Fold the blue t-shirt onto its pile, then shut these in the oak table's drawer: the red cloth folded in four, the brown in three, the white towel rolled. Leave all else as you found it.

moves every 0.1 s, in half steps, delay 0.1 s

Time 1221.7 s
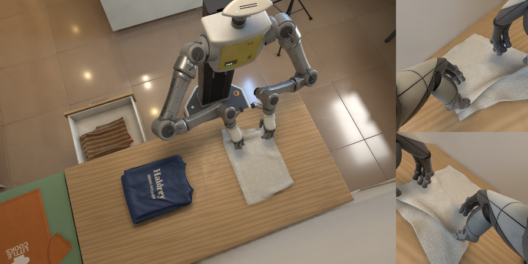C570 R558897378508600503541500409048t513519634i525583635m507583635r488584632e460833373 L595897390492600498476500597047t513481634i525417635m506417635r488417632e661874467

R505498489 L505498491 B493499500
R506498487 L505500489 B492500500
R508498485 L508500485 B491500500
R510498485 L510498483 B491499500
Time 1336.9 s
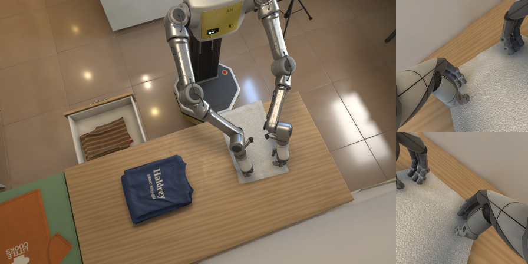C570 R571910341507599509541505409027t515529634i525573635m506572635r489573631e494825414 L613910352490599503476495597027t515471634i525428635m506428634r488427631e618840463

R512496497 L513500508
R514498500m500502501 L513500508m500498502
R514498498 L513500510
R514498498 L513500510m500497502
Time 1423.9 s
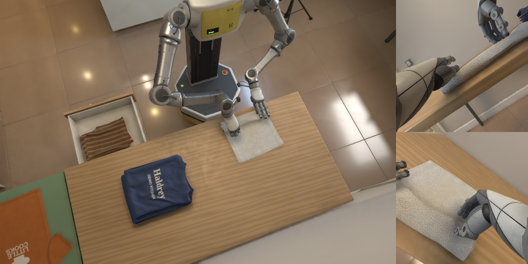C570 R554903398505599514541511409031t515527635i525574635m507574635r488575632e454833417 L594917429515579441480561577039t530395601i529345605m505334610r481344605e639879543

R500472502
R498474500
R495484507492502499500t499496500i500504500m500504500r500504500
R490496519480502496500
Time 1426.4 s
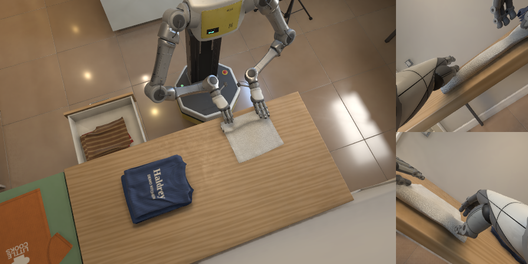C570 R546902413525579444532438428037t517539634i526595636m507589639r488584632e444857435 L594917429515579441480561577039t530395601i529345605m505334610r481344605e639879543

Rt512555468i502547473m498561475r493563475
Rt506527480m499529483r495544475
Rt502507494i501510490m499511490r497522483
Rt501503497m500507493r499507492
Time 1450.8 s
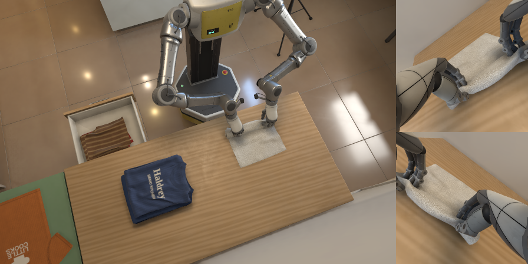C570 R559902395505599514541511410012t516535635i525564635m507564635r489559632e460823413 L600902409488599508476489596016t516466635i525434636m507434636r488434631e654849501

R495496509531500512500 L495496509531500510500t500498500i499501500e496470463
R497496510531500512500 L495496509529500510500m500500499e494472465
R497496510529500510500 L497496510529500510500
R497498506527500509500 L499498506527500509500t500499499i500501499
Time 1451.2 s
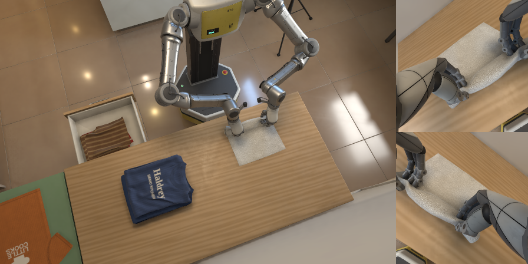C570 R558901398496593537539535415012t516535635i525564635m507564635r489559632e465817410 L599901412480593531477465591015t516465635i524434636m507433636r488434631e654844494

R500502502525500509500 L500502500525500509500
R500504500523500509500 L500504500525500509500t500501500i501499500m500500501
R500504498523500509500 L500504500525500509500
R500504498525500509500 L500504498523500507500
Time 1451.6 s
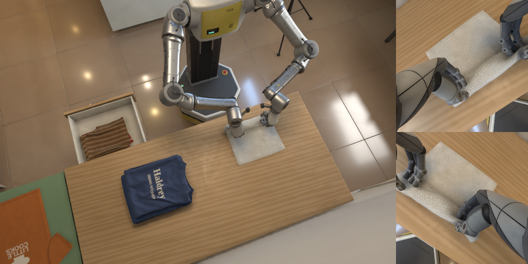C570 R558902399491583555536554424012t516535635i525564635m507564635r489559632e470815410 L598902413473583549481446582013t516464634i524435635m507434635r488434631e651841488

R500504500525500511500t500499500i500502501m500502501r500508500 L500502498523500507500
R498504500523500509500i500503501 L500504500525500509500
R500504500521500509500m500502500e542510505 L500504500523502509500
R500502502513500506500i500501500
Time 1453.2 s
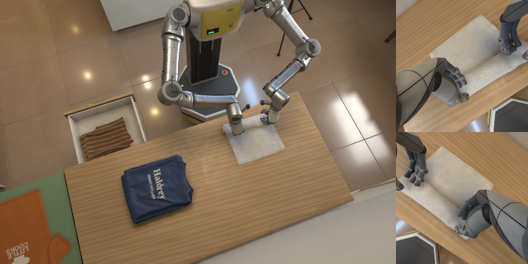C570 R557896401492587549537549421025t515531635i525571636m507571636r489572632e467809409 L598896414476587544480452585024t515469635i525429635m507429636r488428631e654839490

R494498513471500490500 L495498511471500490500i500492500e514514532
R494498513471500490500 L494498513471500490500
R495498511469500488500 L495498511471500490500
R495500509469500488500 L497500512471500490500
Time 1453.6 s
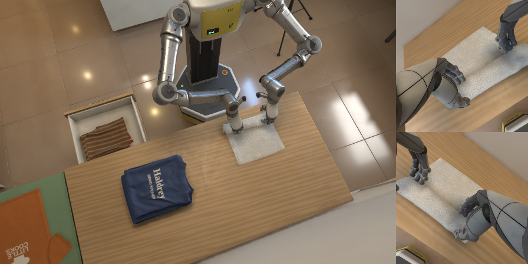C570 R557896403499596528540526412046t514520635i525582636m507582636r489582632e461813410 L597896415483596523477474594045t514480635i525418635m507418636r488418631e657842498

R495500511471500490500 L497500512469500490500
R495500511471500490500e489534511 L497498512469500488500
R497500512471500489500e489534511 L495500511471500489500
R495502509471500489500e492538513 L495502511471500490500
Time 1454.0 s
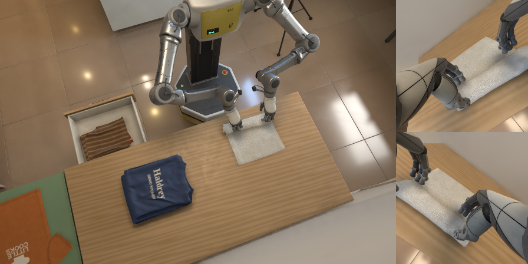C570 R556895404507600506541502409046t513520635i525582636m507582636r489583632e457820412 L597895416491600500476498597046t513480635i525418635m507418636r488417631e658848506

R495508509473500491500t499496500i500504500m500503500r500503500 L497508508473500491500t499504500i500497500m500497500r500496500
R497514506477500493500t499493500i500507500m500507500r500507500 L497514506477500491500t499507500i500493500m500493500r500493500
R498518504479500493500t498490500i500510500m500510500r500510500 L497518506479500493500t498510499i500490500m500490500r500490500
R498518504479500493500t498489499i500511500m500511500r500511500 L499518506479500493500t498511499i500489500m500489500r500489500
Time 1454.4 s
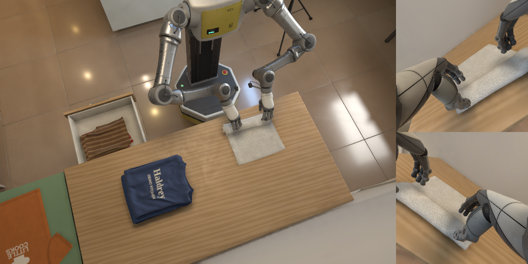C570 R556897405515598486541481411053t513516635i525585636m507585636r489586632e455828415 L597897417498598480476519595052t513484635i525415635m507415636r488414631e656855513

R497518506479500493500i500507500 L499516506479500493500e489524525
R497518506479502493500 L497516506479500493500
R497516506479500491500e504532515 L498518504479500491500t500501500
R498516504479500491500e505528513 L498516504479500491500
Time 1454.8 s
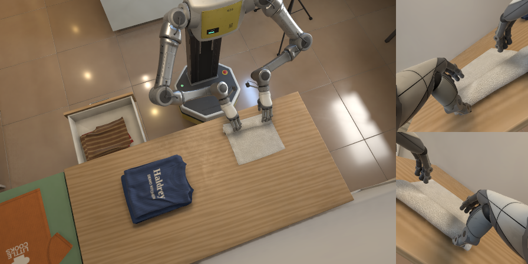C570 R556900405519593470539465415073t511506634i525595636m507596636r489596632e455837419 L597900417503593464478535591073t511494634i525404635m507404636r488403631e654861520

R498518504479500493500 L500516504479500493500
R498516504481500494500t501504500m500498500r500499500 L500518504481500494500t500497500i500502500m500502500r500502500
R500510502489500495500t501507501i500496500m500495500r500495500 L500512502486500496500t501494500i500505500m500505500r500506500
R500506498494500497500i500493500m500491500r500492500 L500506500t501491500i500508500m500509500r500509500
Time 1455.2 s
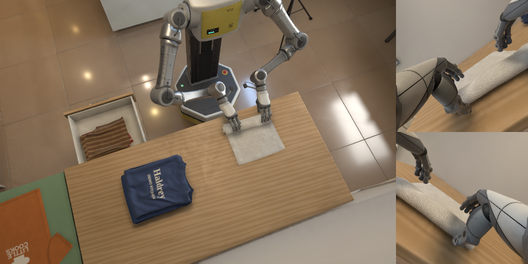C570 R556904405525586456537450422073t511506634i525596636m507596636r489596632e455843422 L597904417508586450481550584073t511494634i525404635m507404636r488403631e650867526

R500504498t501505500i500490500m500494500r500490500 L500504498498500500500t501495500i500505500m500505500r500505500
R500504498i500496500m500495500r500495500 L500504498t501496500i500505500m500505500r500505500
R500504498498500500500t500502500i500496500m500496500r500496500 L502504498t501497500i500505500m500504500r500504500
R500502498t501503500i500497500 L502504498498500500500t500499500i500501500m500501500r500505500
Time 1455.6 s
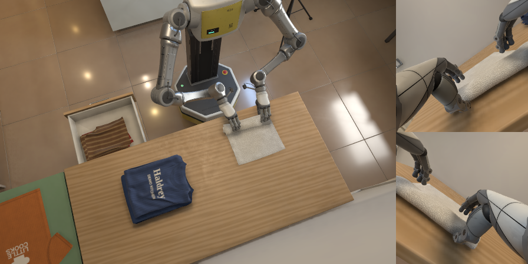C570 R556905404526585454536447423058t512513634i525587636m507588636r489587632e456845423 L597905417509585448481553583058t513486634i525411635m507411636r488411631e649868527

R500502498t500502500i500498500m500499500r500496500 L500502498t500494500i499503500m500502499r500506500
R500502498498500498500t500509499i499495499m500497499r500494500 L500502498498500498500t500499500i500502500m500502500r500501500
R500502498496500498500t500502500i500497500m500496500r500497500 L500502498496500498500t501497500i500506500m500506500r500503500
R500502498496500500500t501504500i500494500m500493500r500496500 L500502500t501495500i500508500m500508500r500505500
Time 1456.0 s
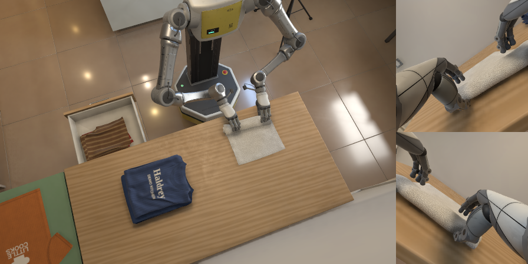C570 R557906403526584453536446424051t513517634i525584636m507585635r489583632e456846423 L597906416509584447481554582051t513482634i525415636m507415635r488417631e649869527

R500502500496500500500t501504500i500492500m500491500r500494500 L500502500496500500500t501492500i500510500m500510500r500509500
R500502502496500498500t501508500i500494500m500495500 L498502500496500500500t502490501i500505500m500505500r500505500
R500502502496500498500t501509500i500495500m500495500r500494500 L498502500496500498500t500497500i500505500m500505500r500505500
R498504500496500500500t501503500i500497500m500496500 L500502500496500498500t500497500m500503500r500503500
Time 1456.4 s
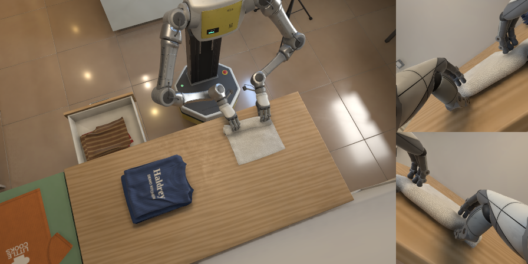C570 R557907403527583450535444425037t514523634i525575635m507576635r489576632e456847424 L597907415510583445481556581034t514475634i525425636m507425635r488424631e648869527

R498502500496500500500t501503500i500497500 L500504502496500500500t500497499m500501499r500504500
R500502502496500498500t500504499i500496499r500496500e506500499 L500502502494500499500t501488498i499506499m500503499r500505500
R500502502494500497500t501513497i499492498m500497499r500494500 L498502502494500497500t502481495i499510497m500505498r500505500
R498502502494500499500t502521494i499488497m500494498 L498502502494500497500t502481495i499511497m500506499
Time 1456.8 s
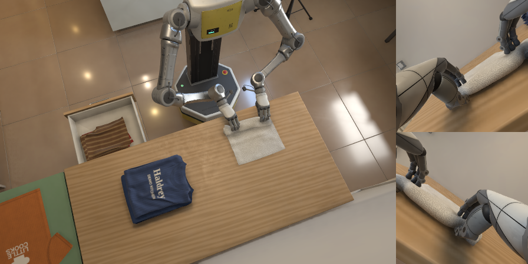C570 R557907402528581448535441427028t515528634i525572635m507572635r489572632e457847424 L598907415511581442482559579026t515470634i525428635m507427635r488428631e647870528

R498502502494500499500t501518495 L500502502494500499500t501486496i499509498m500506499r500504500e500498498
R498502502494500497500t500512496i499492498m500495499r500497500 L500500502494500499500t500490497
R500502502494500497500t500511497m500496499r500497500 L500500502496500498500t500490497i499508498m500505499r500503500
Rt500511497i499492498m500496499r500496500 L498502502496500498500t500489496i500509497m499505499r500503500
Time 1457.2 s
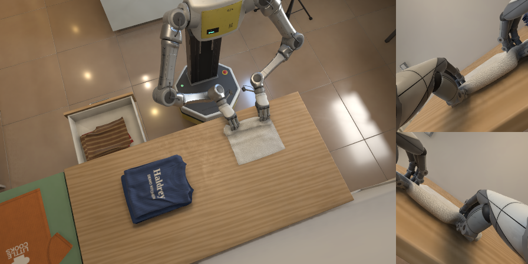C570 R557908402529578445534437430010t517540631i524565634m507568634r489567632e457849425 L598908415512578439483563576008t517458631i524434634m507432634r488434631e647871528

R500500502498500500500t500512497i499491498m500496499 Lt500489496r500503500
Rt500512496i499490497m499495499r500496499 L500498502498500500500t500489496i499510497m500505499r500503500
R498498502t500513496m499495499 Lt500488496i499510497
R498498502498500500500t501513495i499489496m500494498r500496499 Lt500488496m500505498
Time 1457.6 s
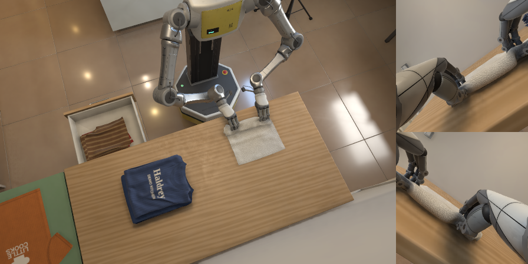C570 R557908402529577443534436431008t517541632i524565635m506566634r489564632e458849425 L598908415513577437483564575007t517458631i524435635m506434635r488437631e646871529

Rt501514495 Lt500487496i499511497m500506498r500502500
Rt501514495 Lt500487496
R500498500t501514495 Lt501487495r500502500
Rt501514495r500497499 Lt501486495i499512496m499507498r500503500
Rt501514495 Lt501486495
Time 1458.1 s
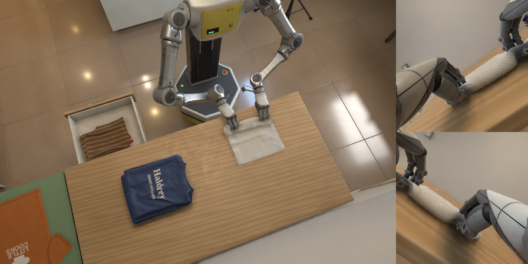C570 R557908402529576442534435431008t517541632i524565635m507565635r489563632e458850425 L598908415513577437483564575007t517458632i524435635m507434635r488438632e646871529

Rt501514495 Lt501486495
R500498502502500500500t501514495 Lt501485495
R500492500512500503500t501514495 L500492500510500503500t501485495i498512496
R500486496521500507500t501514495 L500486498523500509500t501485494m500507497r500502499
R500484496527500509500t501514495i499488497e494464479 L500484500527500509500t501485494i498513496
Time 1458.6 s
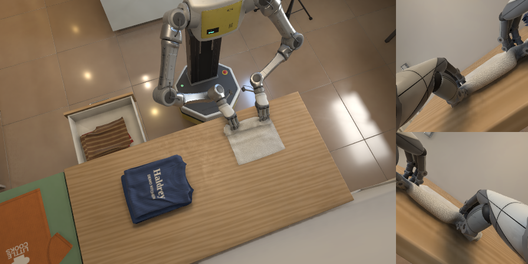C570 R557907402528580447535440428008t517541632i524565635m507565634r489563632e457847424 L598907415511580441482560578006t517458633i524436635m506435635r488439632e648870527

R500484496527500509500t501514495e497460477 L500484502527500509500t501484494r500502499
R500482496527500509500t501515495m499494499 L500482500527500509500t501484494
R498484496527500509500t501516494i499489496r500497500 L500484500529500510500t501483494r500502500
R500484496527500509500t501517494 L498484500529500510500t501483493i499512495m500507497
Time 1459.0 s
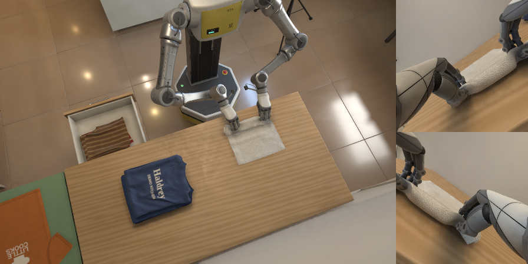C570 R557905402523590463538457418008t517539633i525563635m507564634r489562631e456841420 L598905415505590457479543588006t517459633i524437635m506436635r488440632e651866523

R500484496527500511500t502518493i498489496m500494498r500496500 L498484500527500507500t501482493e517464458
R500486498527500511500t502519493 L500486498527500507500t502482493e517462458
R502488498527500509500t502519493 L500490498527500509500t502482493m500506498e513466459
R500492498525500509500t502519493 L500490498525500509500t502482493
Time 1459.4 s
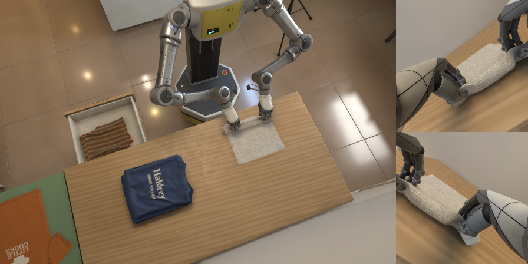C570 R557903401515597482540478411007t517538633i524562635m506562635r489559632e456833417 L597903416499597477477522595006t517460633i524438635m506437635r488441632e654859515

R498492496525500509500t502520493i499489496e510458483 L500490496525500509500t502482493
R500490496525500509500t502520493 L500490496527500509500t502481493
R500492496527500509500t502520492m500495498 L502492498527500507500t502481493r500502499
R500492496527500509500t502521492r500498499 L502492498525500507500t502481493
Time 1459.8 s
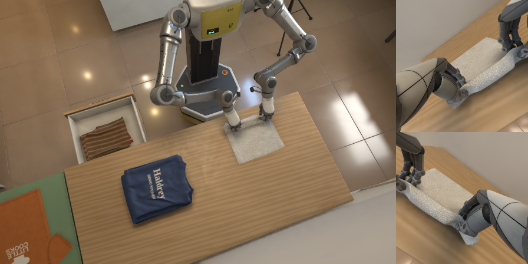C570 R557902401509600502541498409007t516537634i524561634m506562634r489559632e458824413 L597902416492600496476501597006t517460634i524438635m507437635r488441632e656852508

R500492498525500509500t502521492 L500492496525500509500t502481493
R500492498525500509500t502521492 L500492496527500509500t502480493
R500494496525500509500t502521492 L500494496527500509500t502480492
R501496494527500509500t502521493e527464489 L503496494527500509500t502480492
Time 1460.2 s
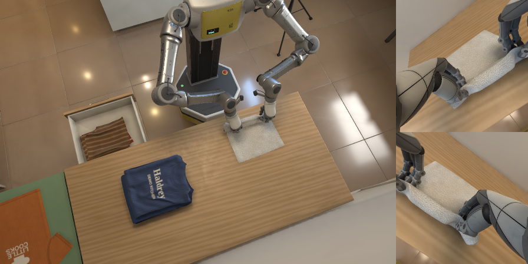C570 R557901401502598522540519411007t516537634i524560634m507561634r489558632e461817411 L597901416485598516476481595006t517461634i524439634m507438634r488442631e657846501

R503498492529500511500t502521493 L503498492527500509500t502480492i499511496m499505498
R503500492529500511500t502522493 L503500492529500510500t502480492
R501500492527500509500t502522492i499490497m500495499r500498500 L503502492529500510500t502480492
R501502492527500509500t502522492 L503500492529500510500t502480492i498510497
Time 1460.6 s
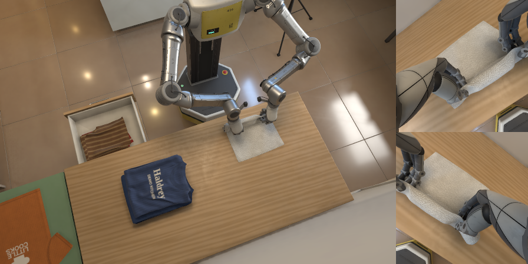C570 R558901400495590542538541417007t516537635i524560634m507561634r489558632e467810409 L598901415478590537479459589006t517461634i525439634m506438634r488442631e655842493

R501502490529500511500t502523492i498489497r500497500 L501500492527500509500t502480492
R503500492529500511500t503523491m499494498 L503502492527500509500t502479492e473482455
R503500494527500509500t503524491i498489496r500497499 L501502492527500509500t502479492i498511496m500506498
R500500498515500506500t503524491 L500498496515500506500t502479492
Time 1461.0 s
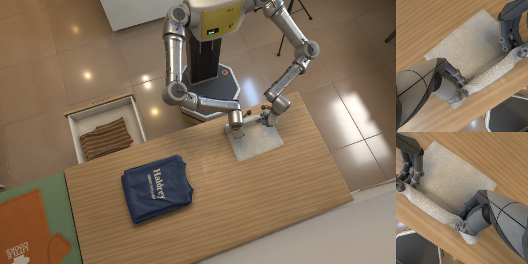C570 R558901399488578561534561428007t516536635i524559635m507560635r489557632e475810409 L598901414471578555483439577005t517461634i525439635m506438634r488442631e650838485

Rt503525491m500494498 L500496500504500500500t502479492
R498496504t503525491i498489496 L500496504t502479492r500501500
Rt503525491r500498499 Lt502479492
Rt503525491 Lt502479492
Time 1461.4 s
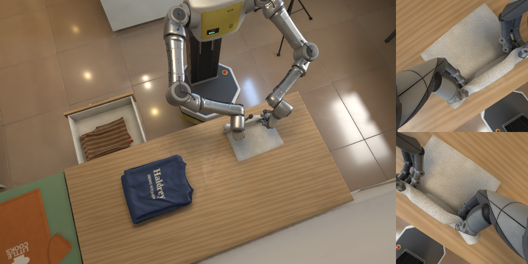C570 R558901399486574566533567433006t516536635i525559635m507559635r489557632e478810409 L598901413470573561484433573005t517461634i524440635m506439634r488442631e648837482

Rt503525491r500497499 Lt502479492
Rt503526491 Lt502479492
R500500496504500500500t503526491 L500498498504500500500t502479492
R503500490510500503500t503526491 L503500490510500503500t502479492
